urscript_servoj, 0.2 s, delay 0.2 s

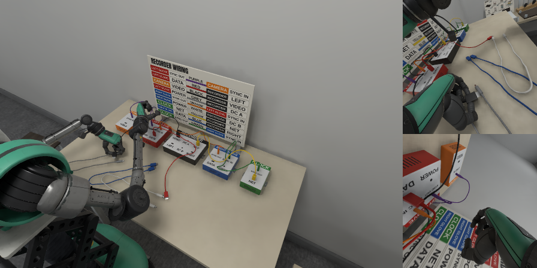R joints 32 25 -45 90 -2 -17 -45, 644 -49 191, 98 -14 -17, 14 99 1, 15, tips 17 26 106, 17 69 108, 6 44 74, -10 40 66, -21 39 59. L joints 12 13 -20 96 48 -78 -36, 404 45 21, -21 -12 -97, -49 87 0, 7, tips 18 -30 106, 18 -61 107, 6 -43 72, -10 -40 63, -22 -39 57. Torso joints 319. Base. Camera -28 -717 917, 61 36 -70, 50 -86 -1
servoj([0.5665, 0.4282, -0.7786, 1.5696, -0.0303, -0.2923, -0.7768]) # right
rq_move(215) # right
set_thumb([0.017, 0.026, 0.106]) # right
set_index([0.017, 0.069, 0.108]) # right
set_middle([0.006, 0.044, 0.074]) # right
set_ring([-0.010, 0.040, 0.066]) # right
set_little([-0.021, 0.039, 0.059]) # right
servoj([0.2053, 0.2247, -0.3483, 1.6736, 0.8378, -1.3556, -0.6220]) # left
rq_move(236) # left
set_thumb([0.018, -0.030, 0.106]) # left
set_index([0.018, -0.061, 0.107]) # left
set_middle([0.006, -0.043, 0.072]) # left
set_ring([-0.010, -0.040, 0.063]) # left
set_little([-0.022, -0.039, 0.057]) # left
set_torso([0.319])
set_base([0.000, 0.000, 0.0000])

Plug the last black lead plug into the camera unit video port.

rq_move(214) # right
set_thumb([0.017, 0.025, 0.107]) # right
set_index([0.017, 0.068, 0.108]) # right
servoj([0.2086, 0.2264, -0.3472, 1.6824, 0.8403, -1.3651, -0.6146]) # left
rq_move(244) # left
set_thumb([0.017, -0.031, 0.106]) # left
set_index([0.018, -0.057, 0.107]) # left
set_middle([0.007, -0.043, 0.067]) # left
set_ring([-0.010, -0.041, 0.060]) # left
set_little([-0.021, -0.040, 0.055]) # left
